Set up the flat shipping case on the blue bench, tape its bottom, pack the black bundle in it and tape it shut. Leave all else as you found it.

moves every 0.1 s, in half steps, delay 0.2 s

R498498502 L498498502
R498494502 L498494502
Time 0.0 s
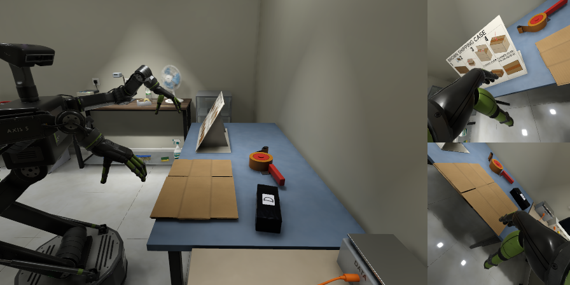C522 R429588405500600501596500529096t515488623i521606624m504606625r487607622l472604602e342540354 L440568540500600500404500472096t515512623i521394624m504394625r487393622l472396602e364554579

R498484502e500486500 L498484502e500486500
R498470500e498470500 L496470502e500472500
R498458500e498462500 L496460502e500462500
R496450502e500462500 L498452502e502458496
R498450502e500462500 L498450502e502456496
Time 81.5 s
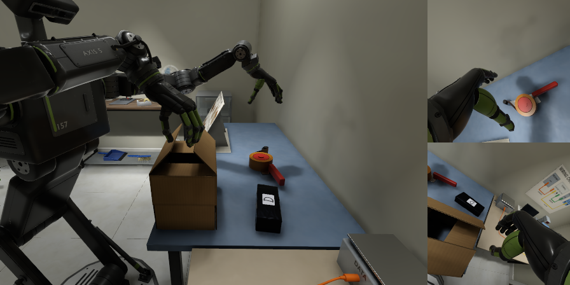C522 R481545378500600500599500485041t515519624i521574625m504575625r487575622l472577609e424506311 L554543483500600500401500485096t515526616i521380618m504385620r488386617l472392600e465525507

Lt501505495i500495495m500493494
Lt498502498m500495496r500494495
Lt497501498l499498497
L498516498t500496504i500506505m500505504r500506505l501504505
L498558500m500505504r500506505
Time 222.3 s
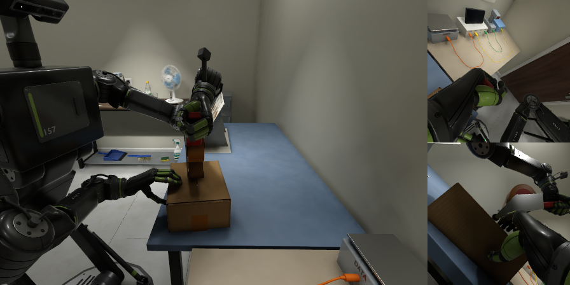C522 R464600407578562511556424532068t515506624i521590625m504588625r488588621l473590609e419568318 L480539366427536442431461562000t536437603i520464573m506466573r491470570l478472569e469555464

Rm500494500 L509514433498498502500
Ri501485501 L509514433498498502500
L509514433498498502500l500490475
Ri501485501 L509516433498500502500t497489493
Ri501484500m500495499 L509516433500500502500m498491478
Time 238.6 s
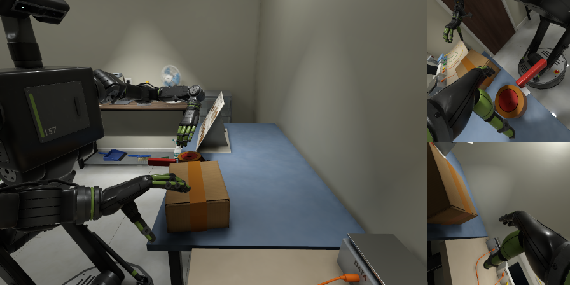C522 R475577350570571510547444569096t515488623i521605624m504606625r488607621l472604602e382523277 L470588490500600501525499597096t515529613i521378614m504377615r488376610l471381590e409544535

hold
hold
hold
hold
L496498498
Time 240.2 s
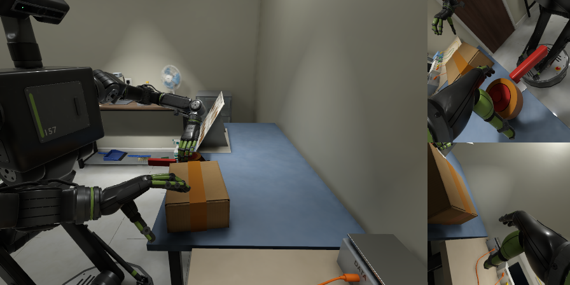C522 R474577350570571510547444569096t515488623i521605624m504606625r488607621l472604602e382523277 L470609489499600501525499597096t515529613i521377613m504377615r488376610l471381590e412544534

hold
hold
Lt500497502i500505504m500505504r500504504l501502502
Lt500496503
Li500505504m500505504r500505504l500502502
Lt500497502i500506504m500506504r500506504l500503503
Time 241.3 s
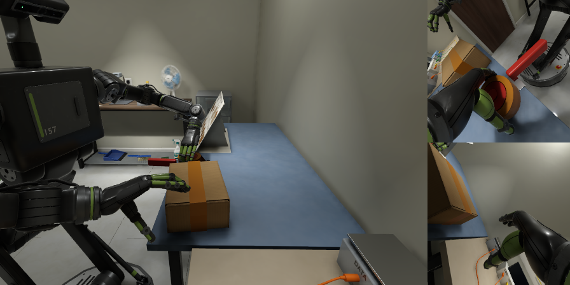C522 R474577350570571510547444569096t515488623i521605624m504606625r488607621l472604602e382523277 L470611489500600501525499597096t515523617i521388621m504388623r488387619l471386595e412544534

Lt500496502m500505501r500505502l500505504
Lt500495502i500499499m500505500r500505501l500505504
Lt500495503m500506500r500505500l500505503
Lt500501500m500506500r500505500l501506503
Lt500494502i500505502m500502501r500505500l501507504
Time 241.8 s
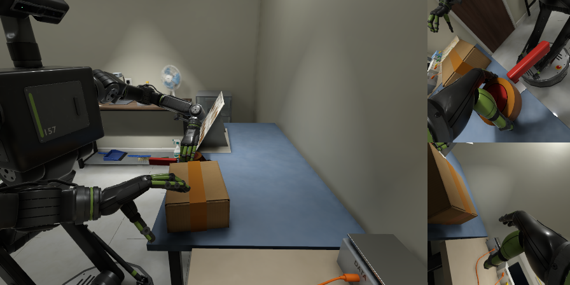C522 R474577350570571510547444569096t515488623i521605624m504606625r488607621l472604602e382523277 L470611489500600500525500597096t515517620i521393624m504397625r488396622l471393601e412544534

Lt501477505i500512504m500506501
Lt501461505i500519505m500510501
Lt500459503i499521504m500514500r500506501
Li499522504r500508501
Lt499464502m500516500
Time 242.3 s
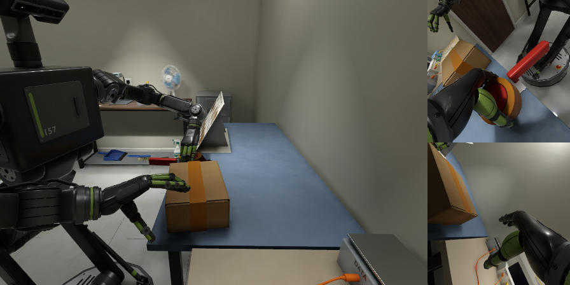C522 R474577350570571510547444569096t515488623i521605624m504606625r488607621l472604602e382523277 L470611490500600501525499597096t516512622i521395625m504397625r488399621l472401605e412544534

hold
hold
L498472498
L498444498t496465502m501518501
L498426498
L496428498t494465502r501510502
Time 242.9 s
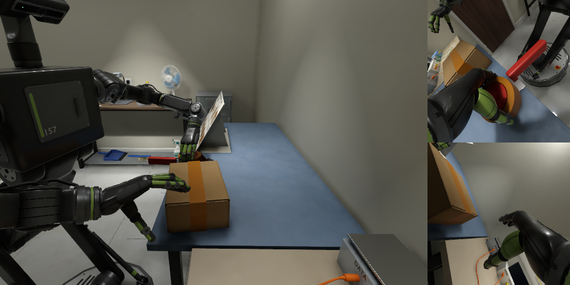C522 R474577350570571510547444569096t515488623i521605624m504606625r488607621l472604602e382523277 L470606489500600501525499597096t518511623i521395624m503395625r487398621l472401605e411544535

L496454498
hold
L500494498
hold
Lt495465502m502520501r501510502
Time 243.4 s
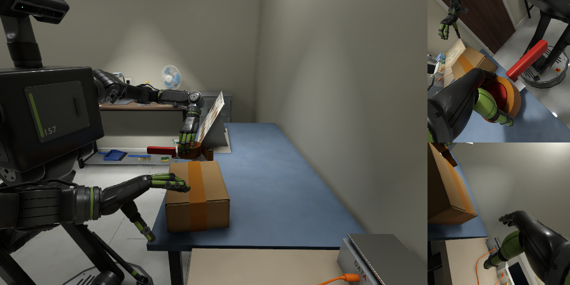C522 R474577350570571510547444569096t515488623i521605624m504606625r488607621l472604602e382523277 L470596489500600500525500597096t516512623i521395624m504395625r487398621l472401605e410544535

hold
hold
Le497528492
Le497548486
Le496552482
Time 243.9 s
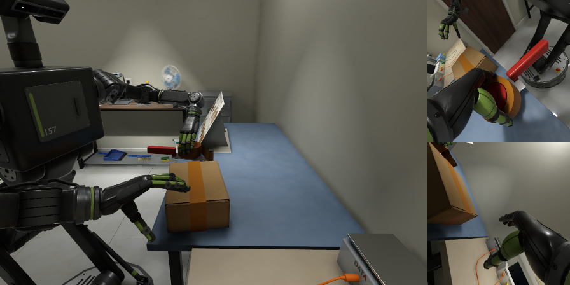C522 R474577350570571510547444569096t515488623i521605624m504606625r488607621l472604602e382523277 L470596489500600500525500597096t514512623i521395624m505394625r488397622l472401605e410546534

L498494500t497466502r501510502e498554478
Le502554476
Le502548478
hold
hold
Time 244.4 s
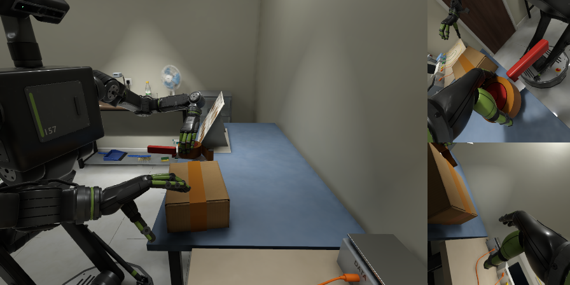C522 R474577350570571510547444569096t515488623i521605624m504606625r488607621l472604602e382523277 L470596489499600500525501597096t514512623i522395624m505394625r488397622l472401605e409561528

L514462499502478500500e499476512
L534430497502456500500e504464518
L550422495500448498500t497467502i498523505m500520501r501509502e515466513
L561432492500446498500
L578442492500446500500e541468504
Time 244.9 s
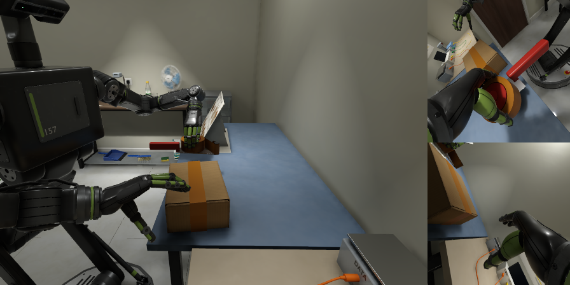C522 R474577350570571510547444569096t515488623i521605624m504606625r488607621l472604602e382523277 L477585489500600500499500600096t514512623i522394624m505394625r488397622l472401605e411556530

L588454493500450500500t498468502i498526505e549460503
L588468493500456498500
L580480492500464498500
L574486492500468498500
L570488497500468498500e541480488
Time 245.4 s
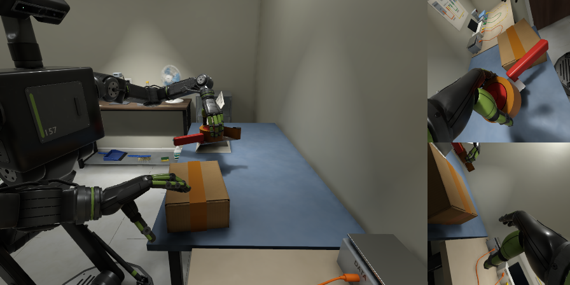C522 R475577350570571510547444569096t515488623i521605624m504606625r488607621l472604602e382523277 L500575487499600500456500590096t515512623i521395624m504395625r488397622l472401605e423543532

L568490499500470496500e545534471
L568494495500472496500e554554458
L578498492502468498500
L596502492502460498500
L608512491502454498500
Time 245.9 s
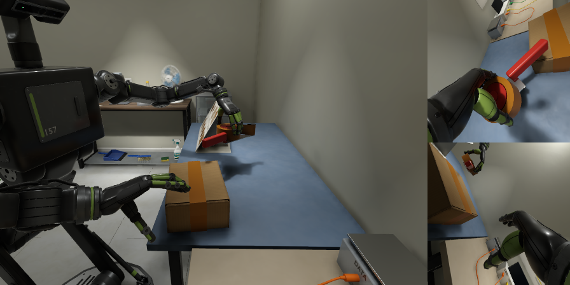C522 R474577350570571510547444569096t515488623i521605624m504606625r488607621l472604602e382523277 L520575487499600500432500573096t515512623i521395624m504395625r488397622l472401605e436548524

L607524489500450498500
L596534490502448498500
L584544493502446498500
L568554495502448496500t496469502m501521501
L550566495502448496500
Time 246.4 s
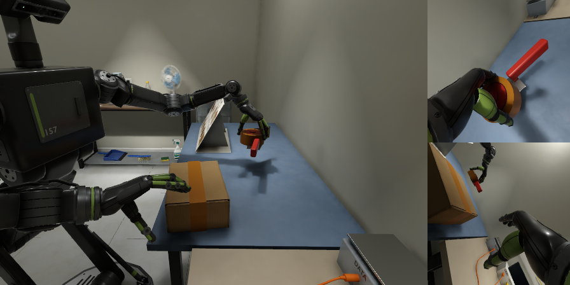C522 R474577350570571510547444569096t515488623i521605624m504606625r488607621l472604602e382523277 L547584485498600499406499534096t515512623i521395624m504395625r488397622l472401605e453553507

L532570495502458498500
L516566496502476498500
L504558498
L498556498502498500500
L498546498
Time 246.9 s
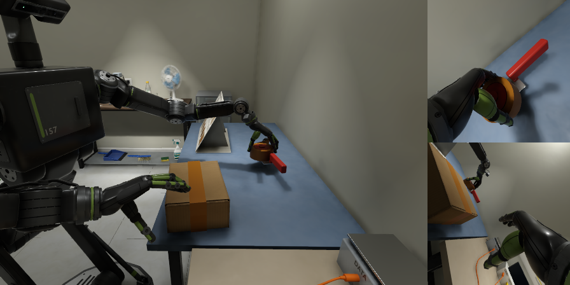C522 R474577350570571510547444569096t515488623i521605624m504606625r488607621l472604602e382523277 L555602485499600500400500505096t515512623i521395624m504395625r488397622l472401605e456559498

L498534496
L496520498
Lt496470502r500509501
hold
hold
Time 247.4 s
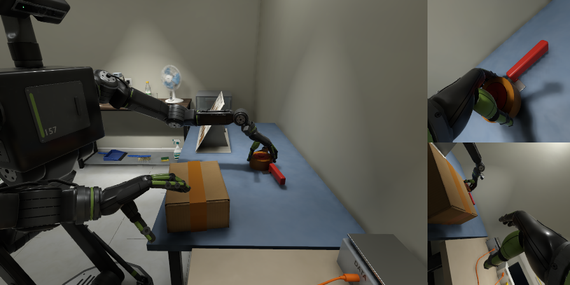C522 R474577350570571510547444569096t515488623i521605624m504606625r488607621l472604602e382523277 L555611484500600500400500504096t515512623i521395624m504395625r488397622l472401605e456561496

L498504500t497478503i499518504m501516501r501507501
Lt499493502i499506502m500505501r500502501
Lt500501500i500499500m500499500r500499500l500499500
Lt500502500i500497499m500497499r500497500l500497499
Lt500502499i500494496m500495497r500495498l500496498
Lt500509495i500488490m500487492r500490495l500485490
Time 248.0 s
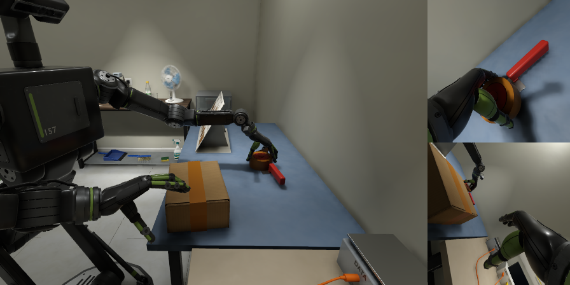C522 R474577350570571510547444569096t515488623i521605624m504606625r488607621l472604602e382523277 L555611484499600500400499504096t515517621i521391623m504393625r488396622l472401605e456561495

Lt500511493i500487489m500491495r500491495
L496500500500500498500t500509493i500490492r500491495
L498496498t498501498i500501501l499497497
Lt500497501
Lt501497502i500505504
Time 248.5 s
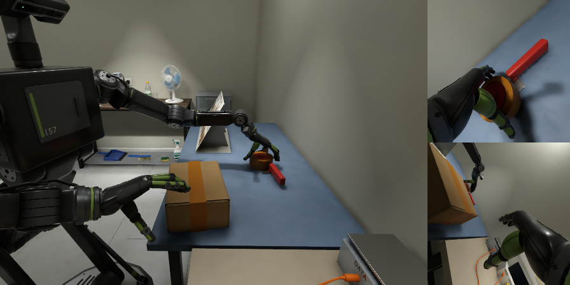C522 R474577350570571510547444569096t515488623i521605624m504606625r488607621l472604602e382523277 L555612485500600500400500504096t514528614i521378614m504383619r488383615l472386595e455562496

Li500502502
Lt501498501
hold
hold
hold
L498456500
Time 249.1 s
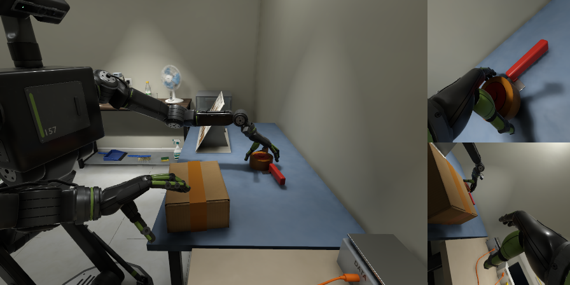C522 R474577350570571510547444569096t515488623i521605624m504606625r488607621l472604602e382523277 L555612484500600500400500504096t515523617i521383618m504383619r488382615l472388597e456562496

L496414500
L490396499
L477406494
L452422481
L425438470
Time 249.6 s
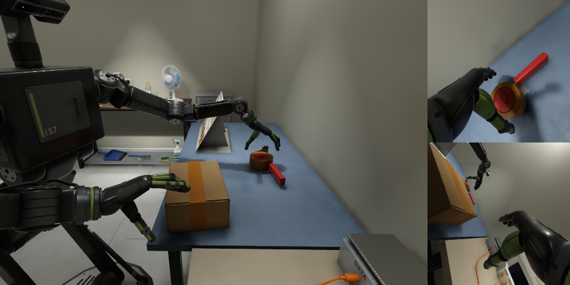C522 R474577350570571510547444569096t515488623i521605624m504606625r488607621l472604602e382523277 L553592484500600500400500504096t515523617i521383618m504383619r488382615l472388597e455557501

L408446465e459494552
L412452467500500502500e464486546
L444470480e482490524
hold
L498500498
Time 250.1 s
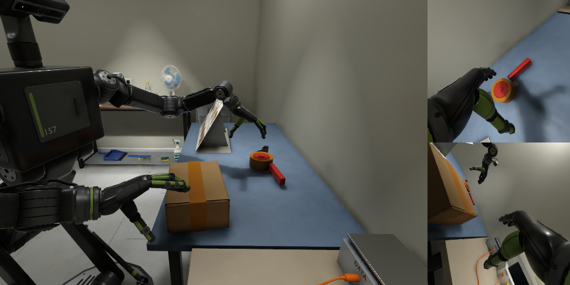C522 R474576350570571510547444569096t515488623i521605624m504606625r488607621l472604602e382523277 L534579476501600500400501504096t515523617i521383618m504383619r488382615l472388597e446555512

hold
hold
hold
hold
hold
